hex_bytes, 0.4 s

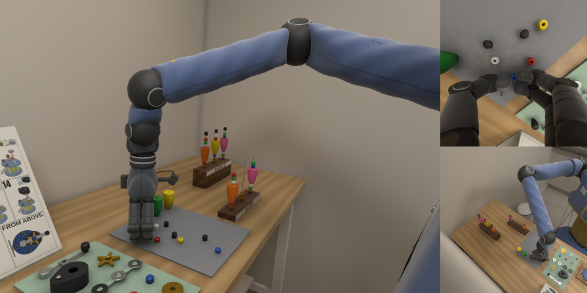R -168 384 645, 0 100 -1, 21 -1 -98, 5, tips 0 -16 159, 15 14 161, -15 10 160. Base. Camera 393, 2 22 97, 100 -7 0

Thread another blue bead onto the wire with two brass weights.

8F077A4FD801815738F89800800800800800800800800800800800800
